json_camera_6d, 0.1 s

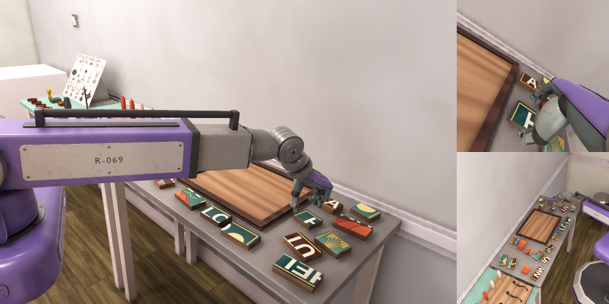R 211 142 875, -3 92 40, 88 -17 45, 58, tips 15 11 122, 24 84 123, 6 84 123, -9 32 78, -18 32 70. Base. Camera 1258, 2 -92 -40
{"arm": {"position": [0.211, 0.142, 0.875], "rotation": [-0.482, -0.360, 0.799, 0.876, -0.171, 0.451], "gripper": 0.058, "thumb": [0.015, 0.011, 0.122], "index": [0.024, 0.084, 0.123], "middle": [0.006, 0.084, 0.123], "ring": [-0.009, 0.032, 0.078], "little": [-0.018, 0.032, 0.070]}, "base": [0.000, 0.000, 0.000]}

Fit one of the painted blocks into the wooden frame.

{"arm": {"position": [0.211, 0.145, 0.876], "rotation": [-0.489, -0.358, 0.795, 0.872, -0.174, 0.458], "gripper": 0.058, "thumb": [0.015, 0.011, 0.122], "index": [0.024, 0.083, 0.123], "middle": [0.006, 0.084, 0.123], "ring": [-0.009, 0.032, 0.077], "little": [-0.018, 0.032, 0.071]}, "base": [0.000, 0.000, 0.000]}
